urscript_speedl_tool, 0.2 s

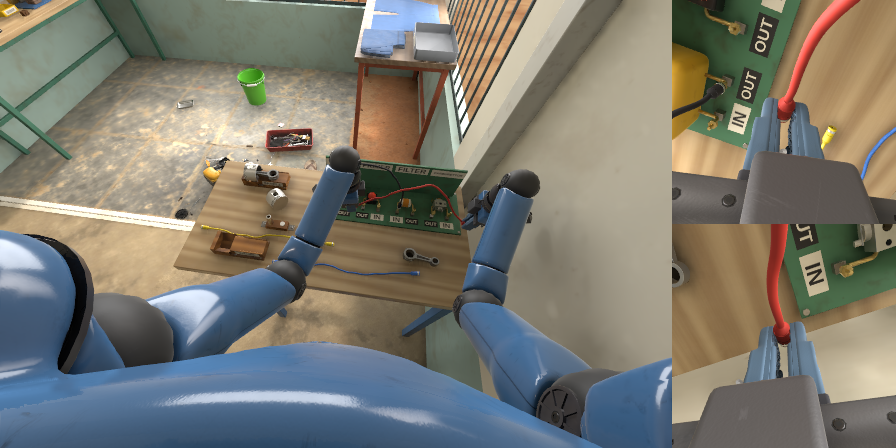R 419 691 421, -8 99 12, 27 -9 96, 12. L 50 673 478, 13 99 10, 1 10 -99, 12. Base. Camera 808, 0 85 52, 100 0 0

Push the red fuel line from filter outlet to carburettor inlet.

speedl(in_tool([0.010, 0.035, 0.013, -0.26, 0.38, 0.54]), a=5) # right
rq_move(255) # right
speedl(in_tool([0.238, -0.042, 0.006, 0.20, 0.39, -0.45]), a=5) # left
rq_move(255) # left
set_base([0.000, 0.000, 0.00])
